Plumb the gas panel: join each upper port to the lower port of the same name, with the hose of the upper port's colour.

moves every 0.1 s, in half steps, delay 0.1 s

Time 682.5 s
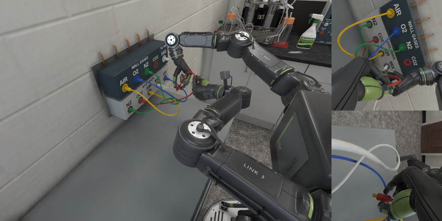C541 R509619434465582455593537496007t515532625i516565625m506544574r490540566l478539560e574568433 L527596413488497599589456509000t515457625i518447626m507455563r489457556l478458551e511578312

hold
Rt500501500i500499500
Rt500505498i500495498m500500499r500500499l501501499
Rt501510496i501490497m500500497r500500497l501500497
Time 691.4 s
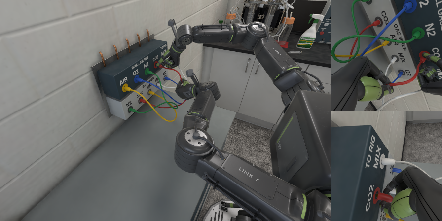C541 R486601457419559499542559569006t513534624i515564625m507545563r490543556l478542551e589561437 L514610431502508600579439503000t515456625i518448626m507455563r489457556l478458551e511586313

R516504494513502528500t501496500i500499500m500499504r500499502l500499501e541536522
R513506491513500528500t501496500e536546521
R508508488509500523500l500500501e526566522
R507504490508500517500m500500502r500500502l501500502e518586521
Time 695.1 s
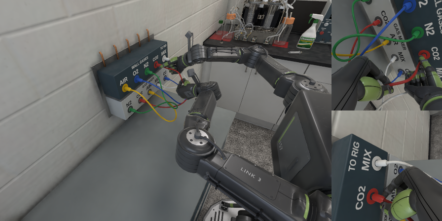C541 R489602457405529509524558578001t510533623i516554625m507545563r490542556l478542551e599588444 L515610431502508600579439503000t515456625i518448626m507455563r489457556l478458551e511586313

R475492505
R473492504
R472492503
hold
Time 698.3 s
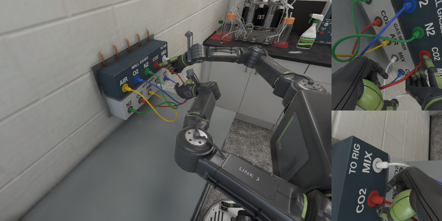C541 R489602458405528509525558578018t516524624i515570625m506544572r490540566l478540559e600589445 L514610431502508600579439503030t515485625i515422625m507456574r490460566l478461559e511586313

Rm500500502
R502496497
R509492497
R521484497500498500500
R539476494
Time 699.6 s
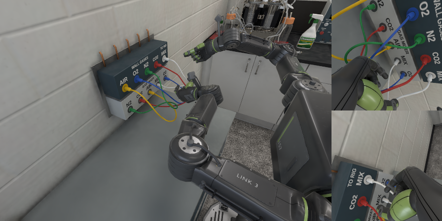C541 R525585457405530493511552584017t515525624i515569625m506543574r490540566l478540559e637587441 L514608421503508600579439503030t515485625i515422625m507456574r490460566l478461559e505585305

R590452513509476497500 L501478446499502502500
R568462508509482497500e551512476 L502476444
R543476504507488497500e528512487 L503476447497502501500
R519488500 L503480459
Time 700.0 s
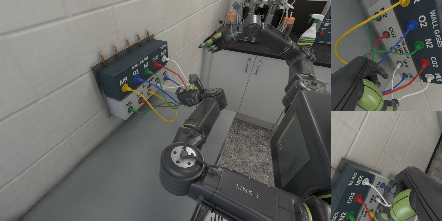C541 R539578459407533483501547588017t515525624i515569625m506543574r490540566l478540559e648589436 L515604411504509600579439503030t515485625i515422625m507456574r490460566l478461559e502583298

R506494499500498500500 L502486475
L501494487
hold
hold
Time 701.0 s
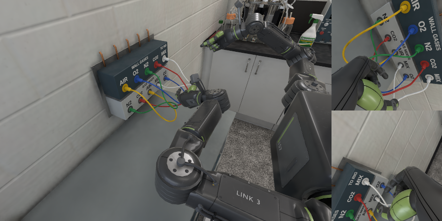C541 R540577459407533482499547588017t515525624i515569625m506543574r490540566l478540559e649589435 L515602406504510599579439503030t515485625i515422625m507456574r490460566l478461559e500580294

hold
hold
L496492483499502502500
L490484467497502501500e491482473
L483472446496504500500e486468448
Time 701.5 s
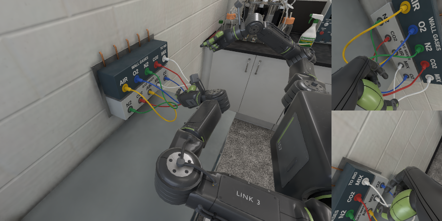C541 R540577459407533482499547588017t515525624i515569625m506543574r490540566l478540559e649589435 L514602404505510599580440503030t515485625i515422625m507456574r490460566l478461559e499579290

L475464429494506501500
L468462417494506501500
L464462412493506500500
L453468410493508500500
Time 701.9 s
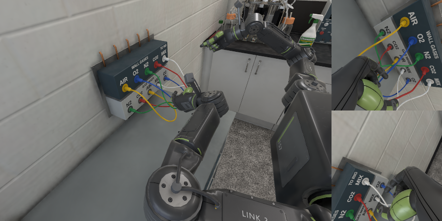C541 R540577459407533482499547588017t515525624i515569625m506543574r490540566l478540559e649589435 L509596391507514599580440502030t515485625i515422625m507456574r490460566l478461559e496574277

L445472412493510500500e502480387
L437478409493510500500e510484388
L433480409493510500500e517492392
L433484409493510500500e523500398
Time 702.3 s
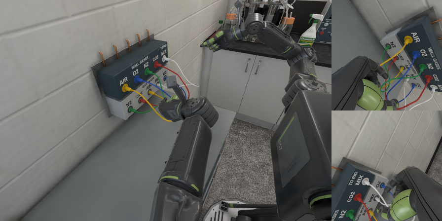C541 R540577459407533482499547588017t515525624i515569625m506543574r490540566l478540559e650589435 L496590370515520597580440501030t515485625i515422625m507456574r490460566l478461559e497570247

L432482411494510501500e526504408
L434484414494510501500
L439484420493510500500
L456488439494508501500
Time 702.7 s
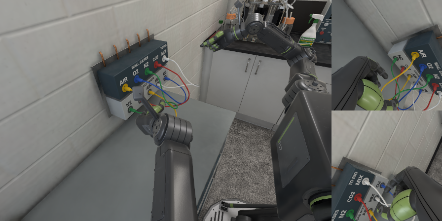C541 R540577459407533482499547588017t515525624i515569625m506543574r490540566l478540559e649589435 L481587351521525595580440498030t515485625i515422625m507456574r490460566l478461559e503572229

L474492459496506502500
L487496480
hold
hold
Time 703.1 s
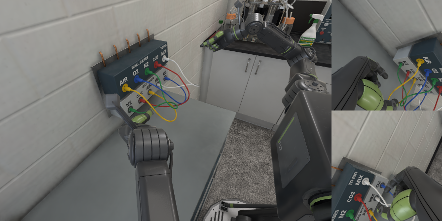C541 R540577459407533482500547588017t515525624i515569625m506543574r490540566l478540559e650589435 L476586344525527593580440496030t515485625i515422625m507456574r490460566l478461559e504573226

hold
hold
hold
hold
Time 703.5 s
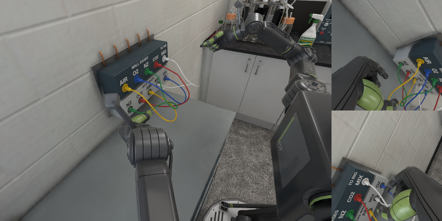C541 R540577459407533482500547588017t515525624i515569625m506543574r490540566l478540559e650589435 L476586344525527593580440496030t515485625i515422625m507456574r490460566l478461559e504573226

hold
hold
hold
hold
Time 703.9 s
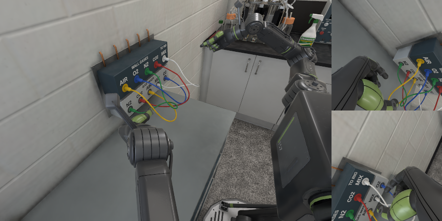C541 R540577459407533482500547588017t515525624i515569625m506543574r490540566l478540559e649589435 L476586344525527593580440496030t515485625i515422625m507456574r490460566l478461559e504573226

hold
hold
hold
hold
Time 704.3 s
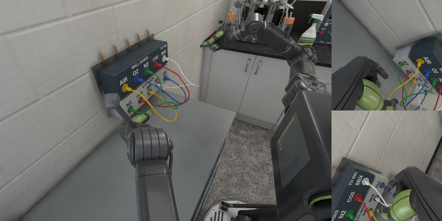C541 R540577459407533482500547588017t515525624i515569625m506543574r490540566l478540559e649589435 L476586344525527593580440496030t515485625i515422625m507456574r490460566l478461559e504573226

done
